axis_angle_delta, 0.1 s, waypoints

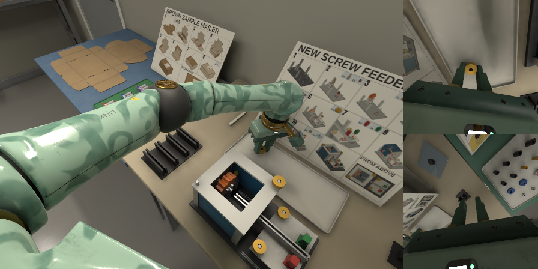R 377 -459 1061, 0 0 -100, -78 -62 0, 22. L 554 0 870, -1 1 -100, -62 78 1, 25. Base. Camera 133 30 1383, 59 26 -76, 39 -92 0

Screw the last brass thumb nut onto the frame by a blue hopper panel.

right position: 0.0 0.0 0.0; rotation: -0.21 -0.97 -0.11 0.4
left position: -2.0 0.9 7.6; rotation: 0.00 -0.02 1.00 12.7; gripper: 0.1
